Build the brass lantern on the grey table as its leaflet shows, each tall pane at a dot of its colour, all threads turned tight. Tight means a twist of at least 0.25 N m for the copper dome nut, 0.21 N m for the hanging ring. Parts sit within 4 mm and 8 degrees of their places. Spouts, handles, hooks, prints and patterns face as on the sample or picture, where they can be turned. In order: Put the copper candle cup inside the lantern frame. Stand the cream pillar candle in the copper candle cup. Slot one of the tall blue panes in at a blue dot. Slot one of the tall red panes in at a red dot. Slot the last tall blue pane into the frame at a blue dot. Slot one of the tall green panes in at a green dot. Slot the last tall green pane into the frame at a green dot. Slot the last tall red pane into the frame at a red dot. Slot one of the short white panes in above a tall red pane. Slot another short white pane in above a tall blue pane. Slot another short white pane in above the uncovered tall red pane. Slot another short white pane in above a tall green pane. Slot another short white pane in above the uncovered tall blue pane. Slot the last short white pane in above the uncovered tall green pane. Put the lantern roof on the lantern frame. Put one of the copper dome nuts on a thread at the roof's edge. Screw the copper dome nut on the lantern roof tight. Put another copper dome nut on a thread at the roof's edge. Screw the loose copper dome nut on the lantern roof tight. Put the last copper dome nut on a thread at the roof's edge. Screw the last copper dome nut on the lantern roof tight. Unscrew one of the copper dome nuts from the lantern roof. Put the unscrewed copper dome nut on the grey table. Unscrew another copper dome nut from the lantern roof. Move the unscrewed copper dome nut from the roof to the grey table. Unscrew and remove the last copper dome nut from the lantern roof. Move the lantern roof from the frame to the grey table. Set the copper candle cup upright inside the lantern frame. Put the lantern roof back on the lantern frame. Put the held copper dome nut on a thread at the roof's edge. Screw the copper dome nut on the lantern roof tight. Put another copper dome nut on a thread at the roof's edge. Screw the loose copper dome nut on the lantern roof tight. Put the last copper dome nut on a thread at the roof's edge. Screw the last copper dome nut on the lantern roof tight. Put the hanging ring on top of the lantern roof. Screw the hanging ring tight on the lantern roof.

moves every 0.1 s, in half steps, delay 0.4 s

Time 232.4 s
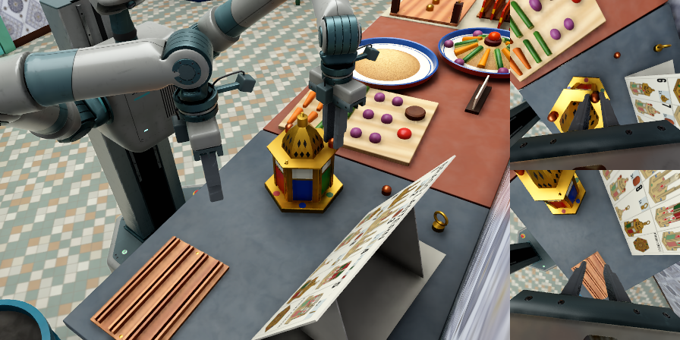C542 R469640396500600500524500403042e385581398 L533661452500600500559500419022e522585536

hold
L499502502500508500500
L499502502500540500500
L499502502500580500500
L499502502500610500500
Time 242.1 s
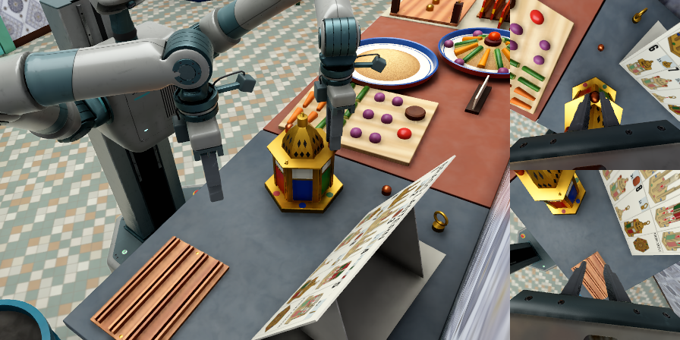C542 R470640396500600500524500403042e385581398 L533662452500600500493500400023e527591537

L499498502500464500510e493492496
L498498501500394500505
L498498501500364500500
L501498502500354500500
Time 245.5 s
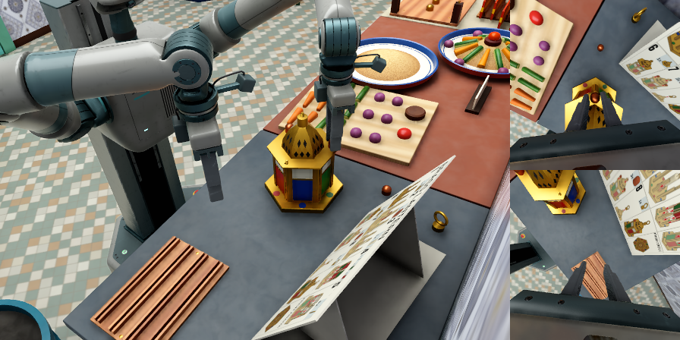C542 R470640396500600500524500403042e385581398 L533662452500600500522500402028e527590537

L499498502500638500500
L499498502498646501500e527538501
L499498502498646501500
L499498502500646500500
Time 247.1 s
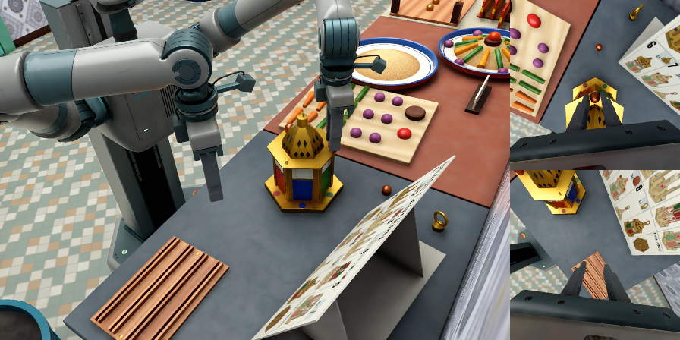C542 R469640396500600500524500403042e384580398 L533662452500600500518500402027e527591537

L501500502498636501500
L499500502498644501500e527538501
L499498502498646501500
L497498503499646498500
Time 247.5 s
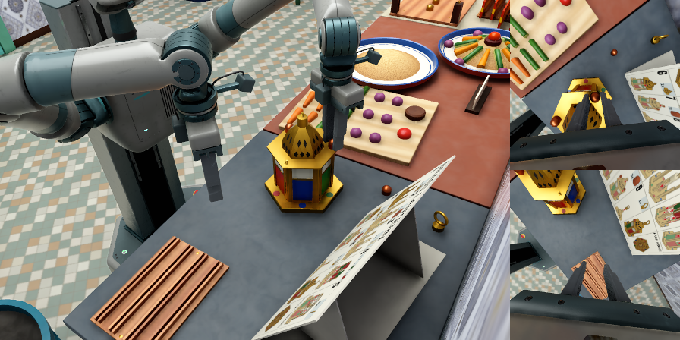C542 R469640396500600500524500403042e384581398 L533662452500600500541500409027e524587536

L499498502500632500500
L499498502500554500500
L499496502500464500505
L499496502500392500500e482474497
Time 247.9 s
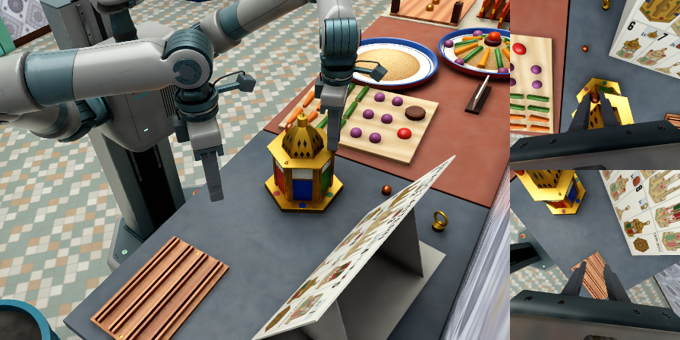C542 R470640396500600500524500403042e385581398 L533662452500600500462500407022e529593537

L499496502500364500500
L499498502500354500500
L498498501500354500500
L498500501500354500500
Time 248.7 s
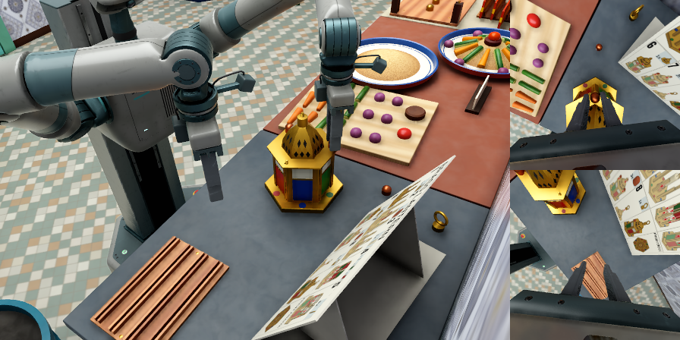C542 R469640396500600500524500403042e384581398 L533662452500600500519500402027e527591537

L501500502500628500500
L501500502500636500500
L501500502500638500493e524538497
L501500502500638500500
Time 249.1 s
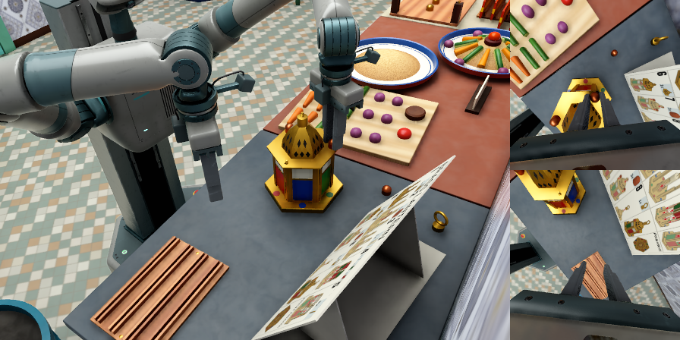C542 R469640396500600500524500403042e385581398 L533662452500600500544500410023e524587536

L501500502500630500500
L501500502500594500500
L500500500500552500500
hold
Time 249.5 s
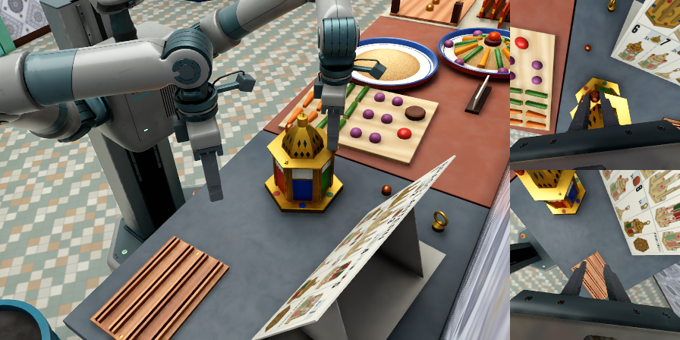C542 R469640396500600500524500403042e385581398 L533662452500600500470500405023e529593537

hold
L500498500500502500500
hold
hold
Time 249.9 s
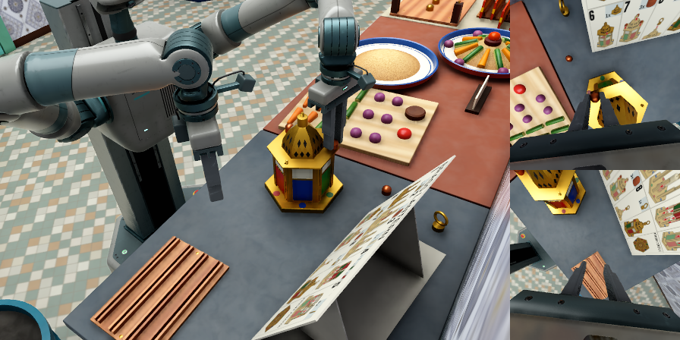C542 R469640396500600500524500403042e385581398 L533662452500600500427500432023e531597537

hold
L500498500500454500510
L500498500500408500505e486480494
L500498500500372500500
L499498502500368500500
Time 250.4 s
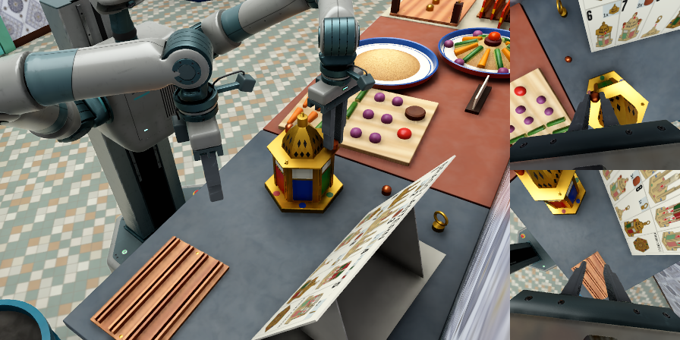C542 R469640396500600500524500403042e385581398 L533662452500600500426500432023e531597537

L499498504500402500500
hold
hold
hold
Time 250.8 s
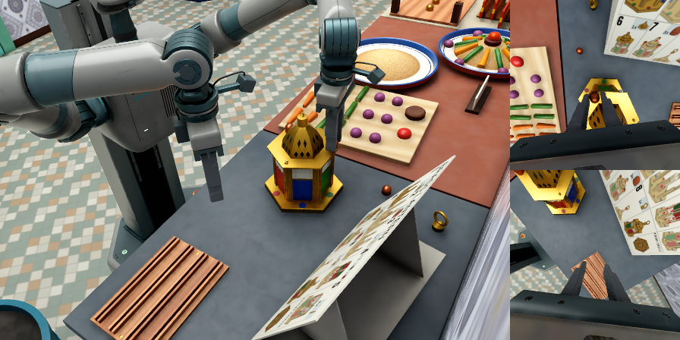C542 R470640396500600500524500403042e385581398 L533662451500600500467500406028e530594537

L498498501
L498498501500500500484
hold
hold
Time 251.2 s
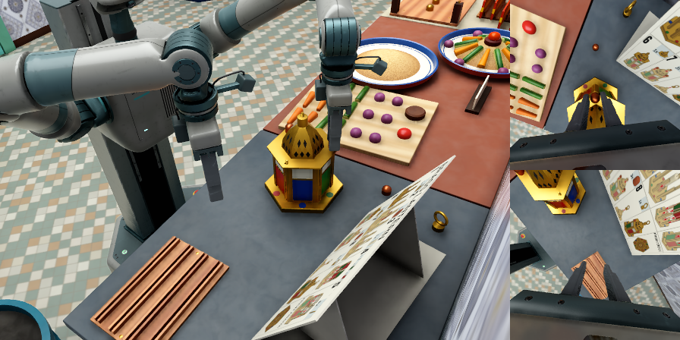C542 R469640396500600500524500403042e384581398 L533662452500600500499500400028e528592537

hold
L499498502500506500500
L499498502500532500500
L499498502500562500500
L499498502500586500500e512522497
L499498502500592500500
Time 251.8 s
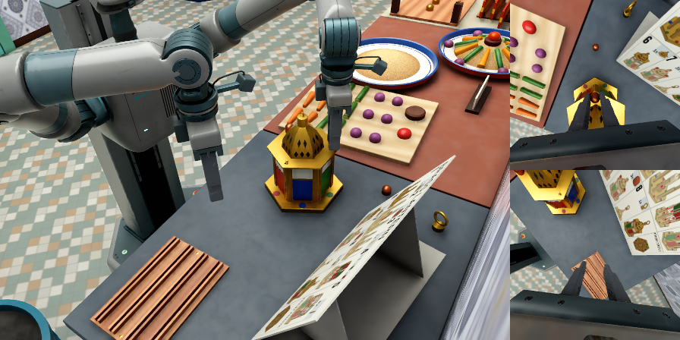C542 R469640396500600500524500403042e385581398 L533662452500600500499500400022e528592537

L499498502500568500500
L499498502500538500500
hold
hold
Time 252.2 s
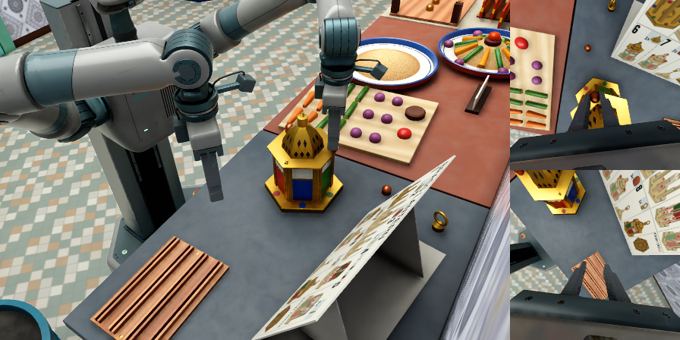C542 R470640396500600500524500403042e384581398 L533662452500600500466500406022e529594537

hold
hold
L499498502500464500510
L499498502500426500505
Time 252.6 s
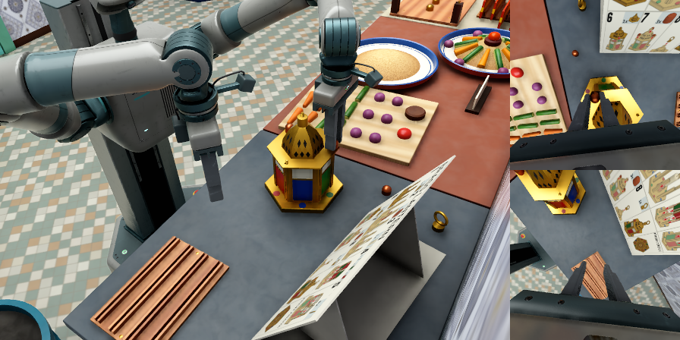C542 R469640396500600500524500403042e384581398 L533662452500600500445500416022e530596537

L499498502500396500500
L499498502500388500500e480472495
L498498501500386500500
L499498502500386500500
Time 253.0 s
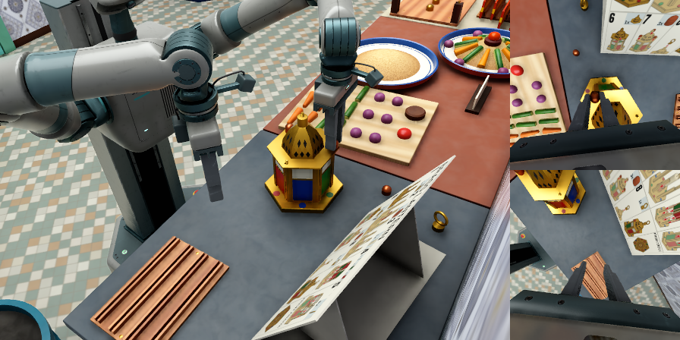C542 R469640396500600500524500403042e384581398 L533662452500600500453500412033e530595537

L498498501499384498500
L499498502499398498500
L499498502500468500500
L499498502500548500488
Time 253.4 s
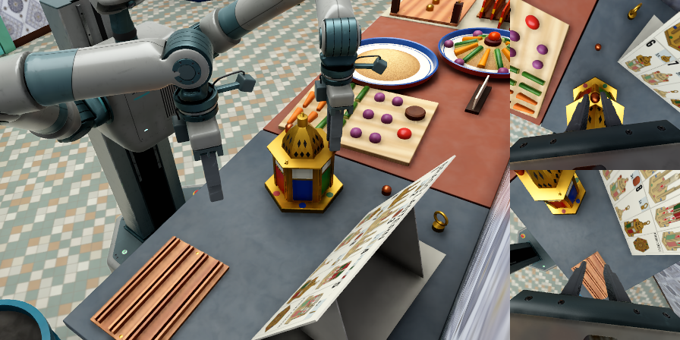C542 R469640396500600500524500403042e385581398 L533662452500600500514500401027e527591537

L501498502500612500500
L499498502500638500500e527538499
L501498502500646500500
L501498502500648500500
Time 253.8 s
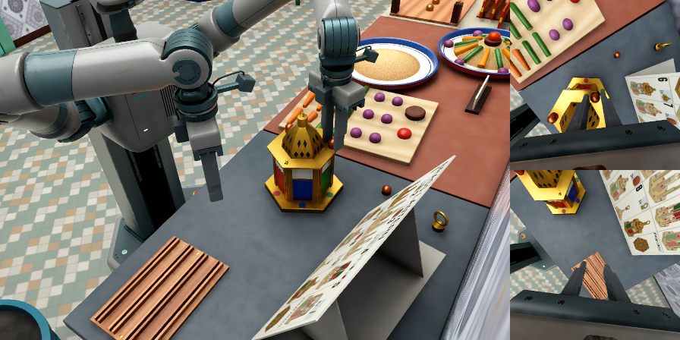C542 R469640396500600500524500403042e385581398 L532662452500600500555500416027e524587536

L501498502500646500500
L501498502500632500500
L501498502500554500500e507514494
L500498500500464500510
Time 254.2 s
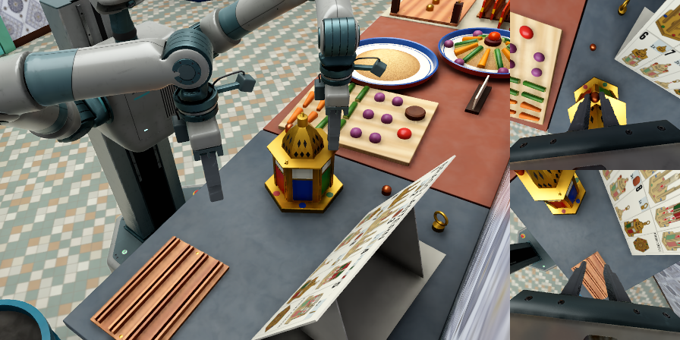C542 R469640396500600500524500403042e384581398 L533662452500600500482500402022e528592537

L500498500500392500505
L498498501500362500500
L499498502500354500500e474466495
L499498502500354500500
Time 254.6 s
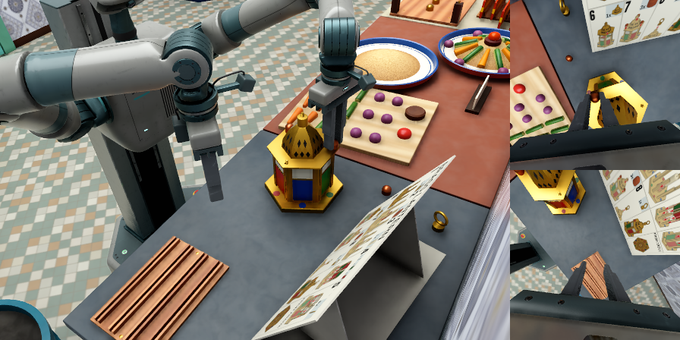C542 R470640396500600500524500403042e384581398 L533662452500600500430500428022e531597537

L499498502500354500500
L499496502500368500500
L499498502500446500500
L499498502500536500489
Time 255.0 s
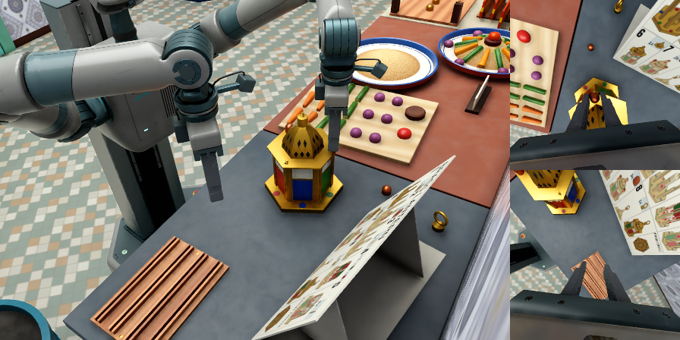C542 R470640396500600500524500403042e384581398 L533662452500600500498500400027e528593537

L499500502500608500500
L501500502500636500500e525536499
L501500502500646500500
L501500502500648500500
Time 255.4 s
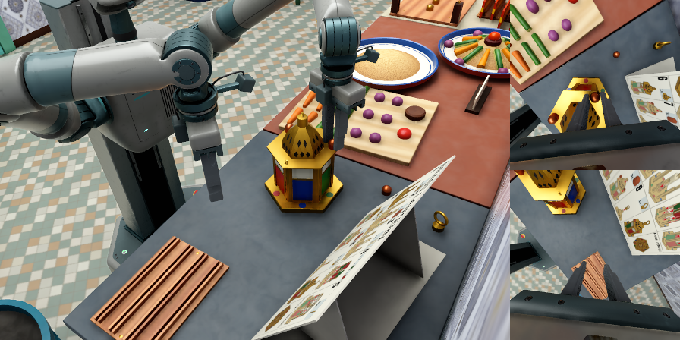C542 R469640396500600500524500403042e385581398 L533662452500600500549500413027e525588537

L501500502500648500493
L501500502498632501500
L501500502500554500500
L500500500500464500510e494494493
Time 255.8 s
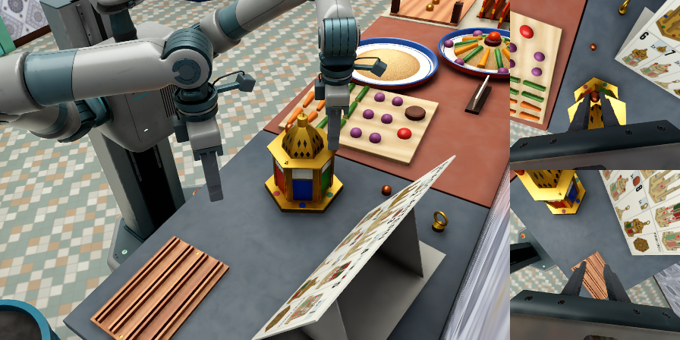C542 R469640396500600500524500403042e385581398 L533662452500600500483500402023e528592537

L500500500500394500505
L500498500500364500500
L499496502500356500500
L499496502499354498500e474464495
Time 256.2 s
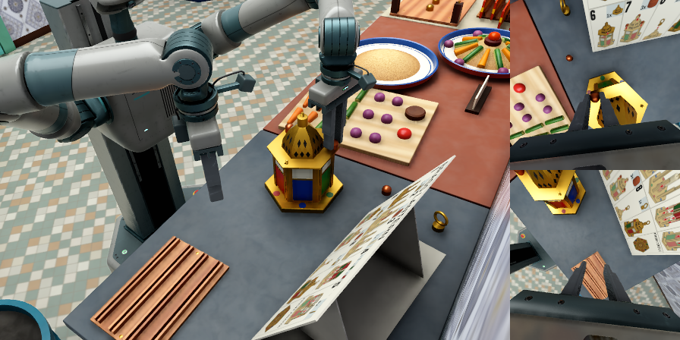C542 R469640396500600500524500403042e385581398 L533662452500600500431500428023e531597537

L499498502499354498500
L499498502499368498500
L499498502500442500500
L499498502500530500488
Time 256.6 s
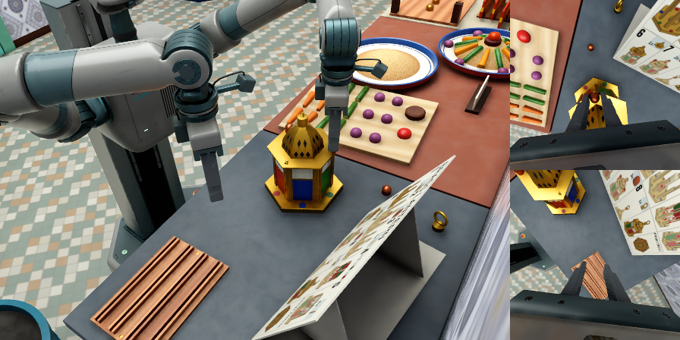C542 R469640396500600500524500403042e385581398 L533662452500600500498500400028e528593537

L499500502500598500500e520528498
L499500502500628500500
L499500502500636500500
L499500502501638502500
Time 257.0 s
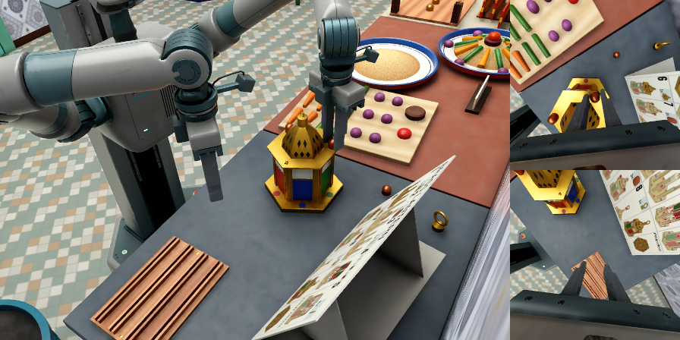C542 R469640396500600500524500403042e385581398 L533662452500600500554500416025e524587536

L501500502501638502500
L501500502501632502500e519536495
L501500502500596500500
hold
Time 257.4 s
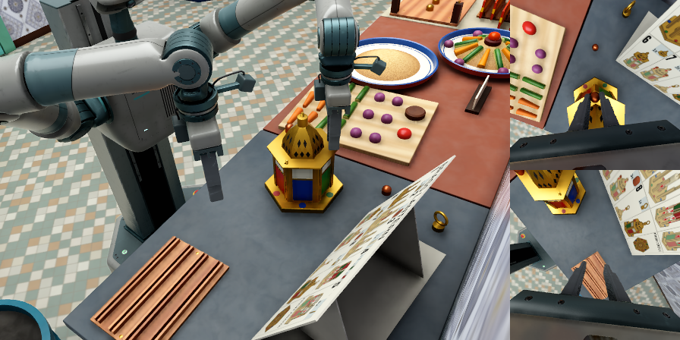C542 R469640396500600500524500403042e385581398 L533662452501600500489500401022e528592537

hold
hold
hold
L498498501500456500510
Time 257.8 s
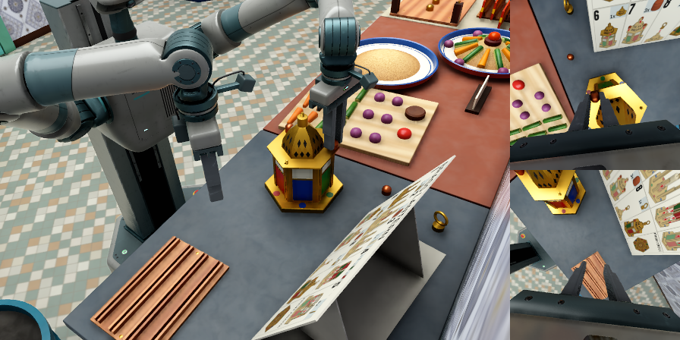C542 R469640396500600500524500403042e384581398 L533662452500600500430500429022e531597537

L498498501500410500505
L498498501500372500500
L499496502499368498500
L499498502500402500500
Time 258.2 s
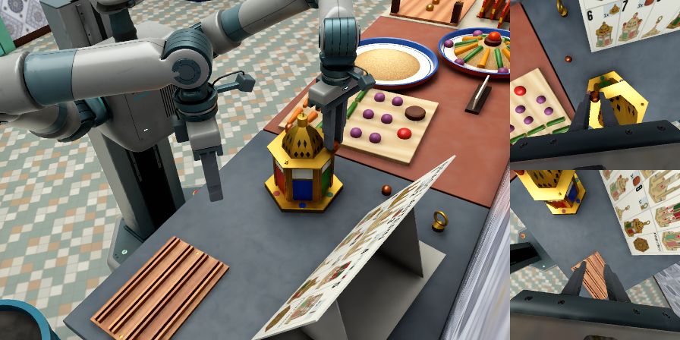C542 R469640396500600500524500403042e384581398 L533662452500600500427500432025e531597537

hold
L499498502500480500500
hold
L499498502
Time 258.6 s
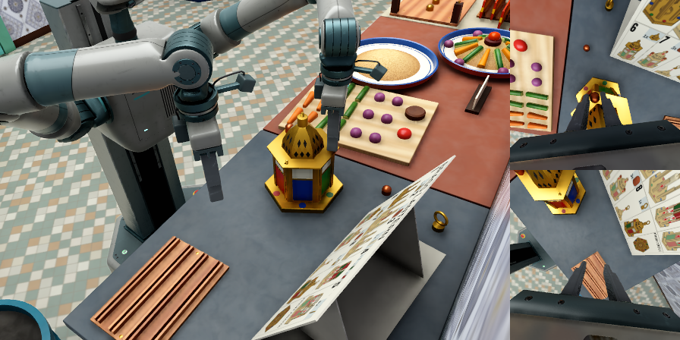C542 R469640396500600500524500403042e385581398 L533662452500600500485500401027e529594537

L499498502500500500485
hold
hold
hold
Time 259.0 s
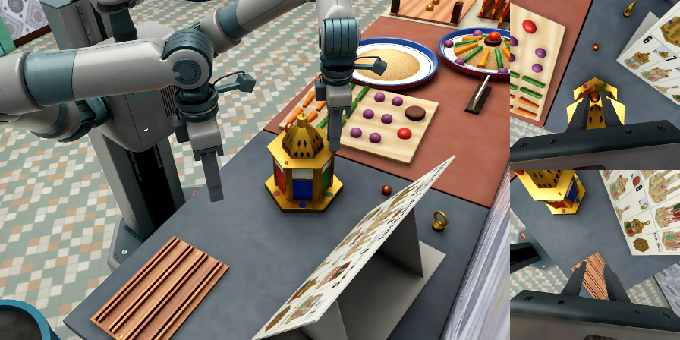C542 R470640396500600500524500403042e384581398 L533662452500600500500500400027e528592537

L501498502500506500500
L499498502500532500500e503508495
L499498502500564500500
L499498502500588500500
L499498502500592500500
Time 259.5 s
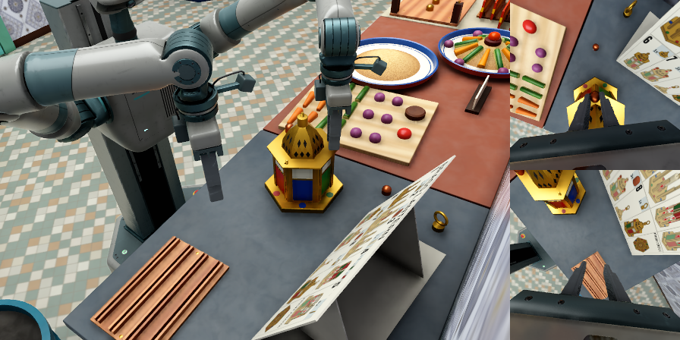C542 R469640396500600500524500403042e384581398 L533662452500600500500500400022e528592537

L499498502500568500500
hold
hold
hold
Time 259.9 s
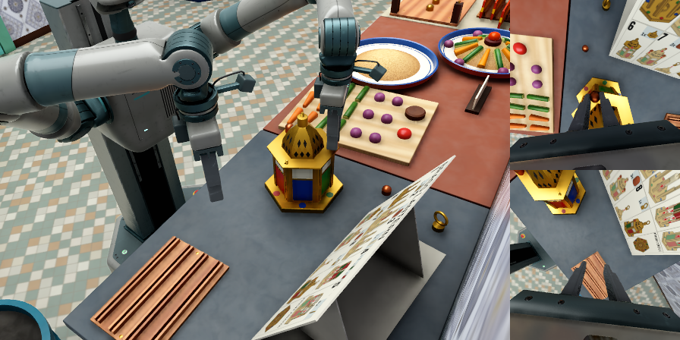C542 R470640396500600500524500403042e384581398 L533662452500600500466500406022e529594537

hold
L498498501500464500510
L498498501500428500505e486482496
L501498502500398500500
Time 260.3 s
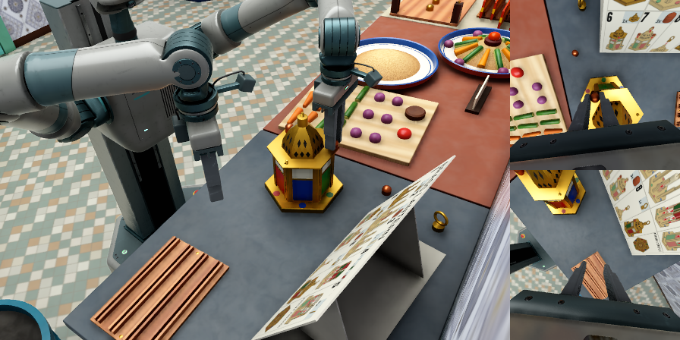C542 R469640396500600500524500403042e384581398 L533662452500600500445500416022e531596537

L499498502500388500500
L501498502500386500500
L499498502500384500500
L499498502500384500500
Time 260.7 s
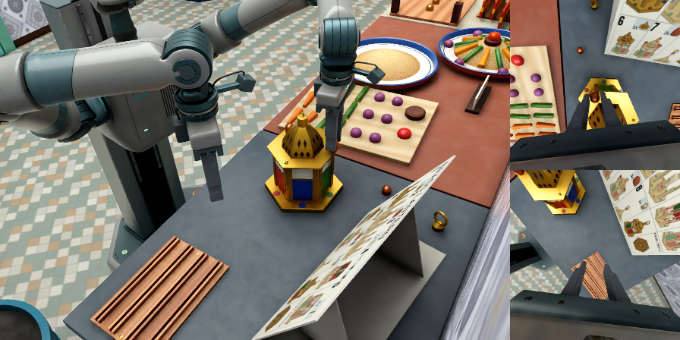C542 R470640396500600500524500403042e384581398 L533662452500600500466500406027e530595537

L499498502499398498500
L499498502499468498500e490492494
L499498502500548500489
L499500502500612500500
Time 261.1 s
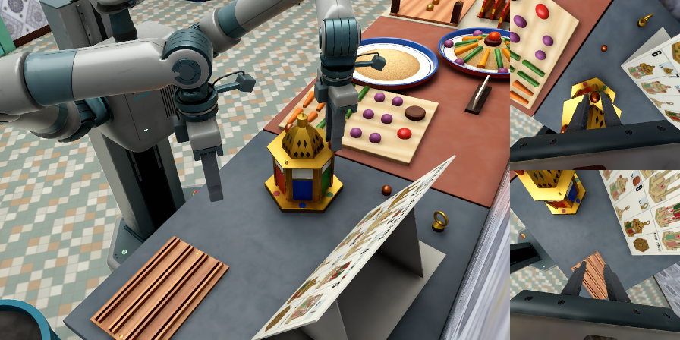C542 R470640396500600500524500403042e384581398 L533662452500600500530500405027e527590537

L499500502501638502500
L499500502500646500500e528540496
L499500502500648500493
L499500502500648500504
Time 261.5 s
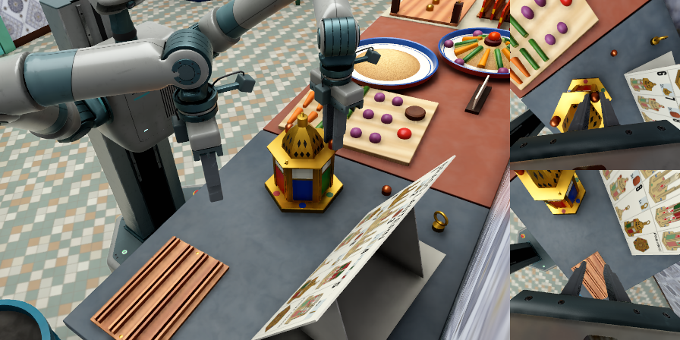C542 R469640396500600500524500403042e385581398 L533662452500600500542500409023e525588537

L499498502500632500500
L499498502500556500500
L498498501500466500510e494494493
L498498501500394500505
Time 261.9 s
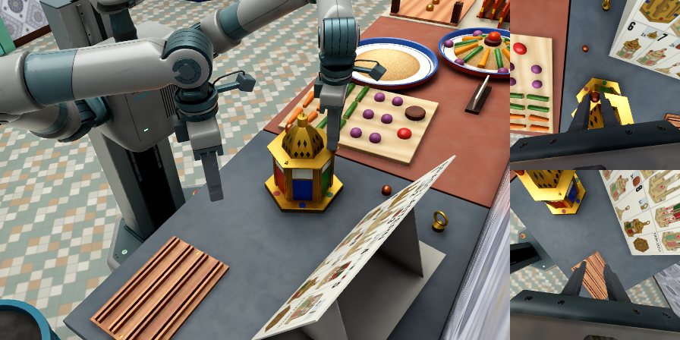C542 R470640396500600500524500403042e384581398 L533662452500600500453500412023e530595537

L498498501500364500500
L501498502500354500500
L501498502500354500500e473466493
L501498502500354500500
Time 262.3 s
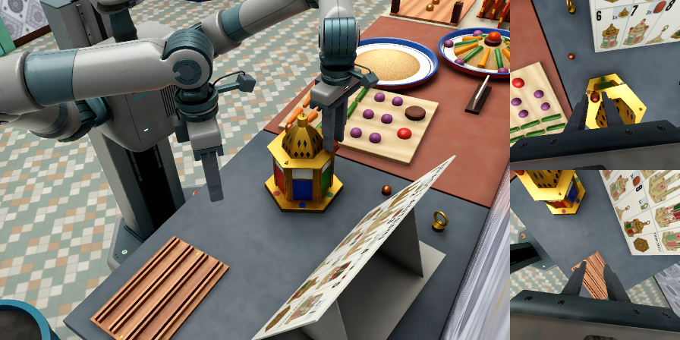C542 R470640396500600500524500403042e384581398 L533662452500600500441500419029e531597537

L499498502500368500500
L499498502500446500500
L499498502500536500488
L499500502500608500500
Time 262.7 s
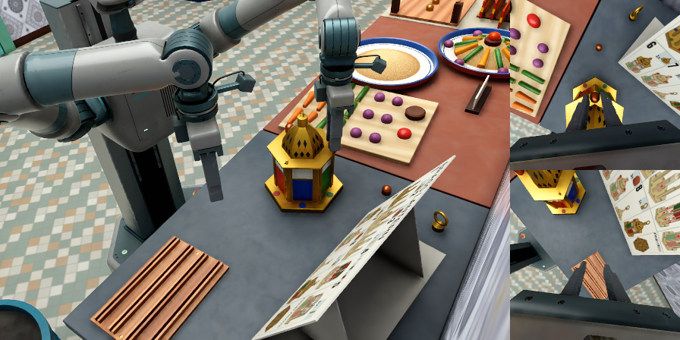C542 R470640396500600500524500403042e384581398 L533662452500600500528500404028e526590537

L501500502500636500500e525538499
L501500502500646500500
L501500502500648500500
L501500502500648500500
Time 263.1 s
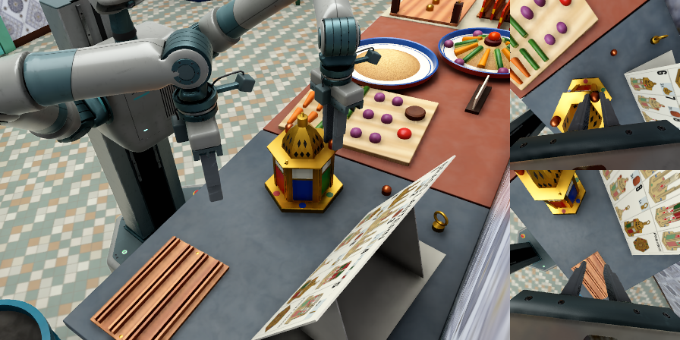C542 R469640396500600500524500403042e384581398 L533662452500600500533500406022e526590537

L501498502500632500500
L501498502500556500500e507516496
L500498500500466500510
L500498500500396500505
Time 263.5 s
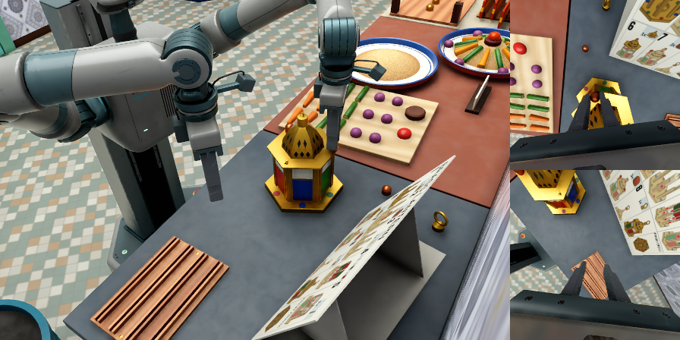C542 R469640396500600500524500403042e385581398 L533662452500600500463500407022e529594537

L498498501500364500500
L499498502500356500500e476464496
L499498502500354500500
L499498502500352500500
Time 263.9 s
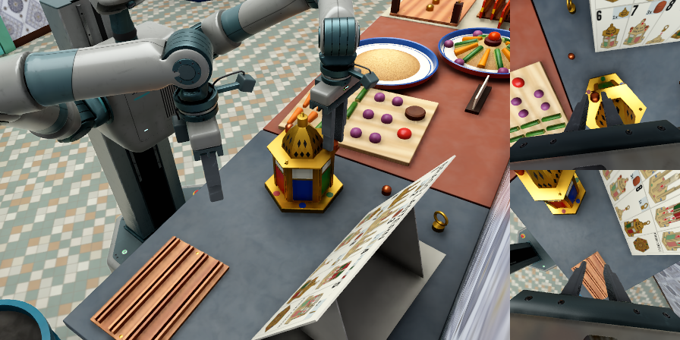C542 R469640396500600500524500403042e385581398 L533662452500600500441500419032e531597537

L499498502500368500500
L499498502500442500500
L501498502499530498488
L499498502500598500500
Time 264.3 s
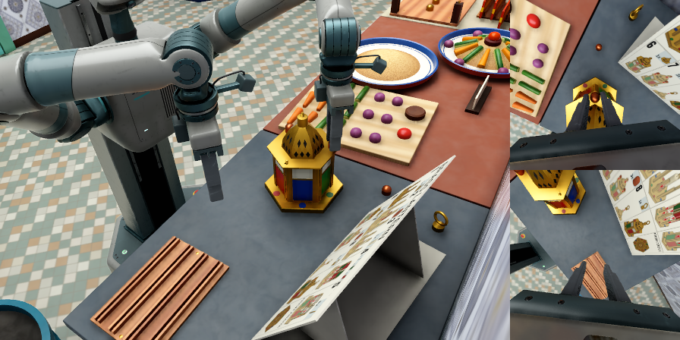C542 R469640396500600500524500403042e385581398 L533662452500600500528500404027e526590537

L501500502500628500500
L501500502500636500500e524538497
L501500502500638500500
L501500502500638500500
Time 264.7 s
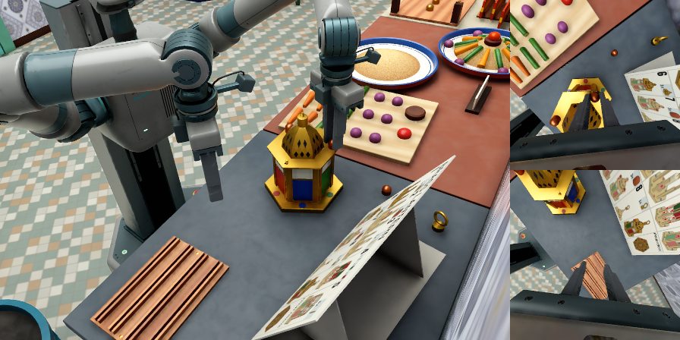C542 R469640396500600500524500403042e385581398 L533662452500600500536500407022e526590537

L501500502500630500500
L501500502500594500500
L500500500500552500500
hold
